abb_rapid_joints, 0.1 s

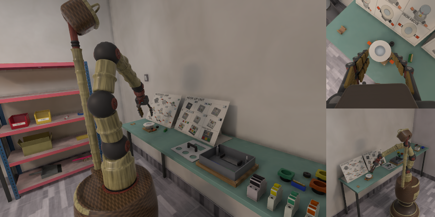R joints -45 -14 31 105 -3 29 5, 433 389 155, 37 33 -87, 67 -75 0, 70. Torso joints 44. Base. Camera -177 -697 484, 57 79 -23, 80 -60 -7
MoveAbsJ [-44.6,-14.3,30.5,105.1,-2.8,28.8,4.9], vmax, fine, tool0;
g_MoveTo 70.1;
Set_torso [44.1];
Set_base [0.0,0.0,0.0];

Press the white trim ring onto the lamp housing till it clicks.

MoveAbsJ [-44.7,-16.1,30.8,106.6,-3.4,26.9,5.7], vmax, fine, tool0;
Set_base [0.0,0.1,0.0];
